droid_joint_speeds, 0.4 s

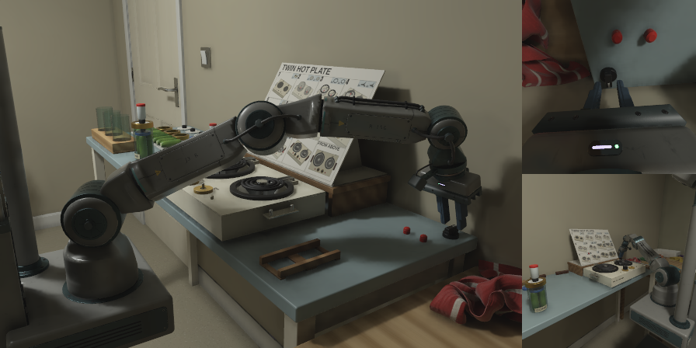R joints 23 59 -26 39 36 72 -44, 726 -354 38, 33 2 -94, -5 100 1, 28. Torso joints 379. Base. Camera -83 -899 412, 49 82 -29, 86 -51 0

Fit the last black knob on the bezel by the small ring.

[-0.05, 0.02, -0.12, 0.08, 0.13, -0.04, -0.07, 0.74, 0.000, 0.000, 0.000, 0.000]
